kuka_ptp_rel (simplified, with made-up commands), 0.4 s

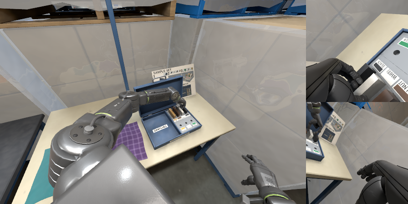R joints -1 37 -22 137 11 -61 26, 448 -141 1003, 37 12 -92, 87 31 39, 81, tips 13 -10 103, 18 89 104, 3 90 105, -11 90 102, -24 88 86. L joints 57 40 -69 60 71 -41 -6, 654 275 897, 1 2 -100, -92 39 0, 21, tips 13 -22 104, 20 -55 105, 5 -56 105, -9 -36 47, -18 -35 43. Torso joints 818. Base. Head 43 44. Camera 114 57 1492, 52 49 -70, 69 -73 0

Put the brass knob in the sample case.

L: PTP_REL {A1 -5.78, A2 17.40, A3 0.40, A4 25.41, A5 -8.71, A6 -0.53, A7 17.46}
L: GRIP(21.5)
L: SET_index({index_x 0.0, index_y -1.3, index_z 0.1})
L: SET_middle({middle_x -0.4, middle_y 0.9, middle_z -0.3})
L: SET_ring({ring_x 0.2, ring_y 1.2, ring_z 4.9})
L: SET_little({little_x 0.2, little_y 1.7, little_z 4.0})
